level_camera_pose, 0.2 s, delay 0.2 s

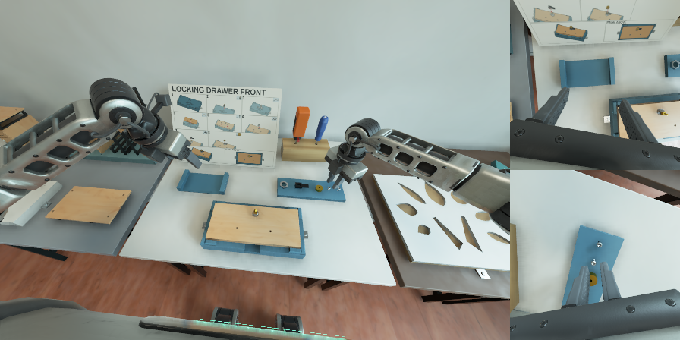R 270 472 350, 0 100 1, 41 0 -91, 18. L -197 336 328, 13 94 32, 93 0 -37, 80. Base. Camera 533, 0 76 65, 100 0 0
R567618338500600501541500409018 L451584332513594532593500463080 B500500500

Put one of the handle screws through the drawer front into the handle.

R567624338500600501541500409018
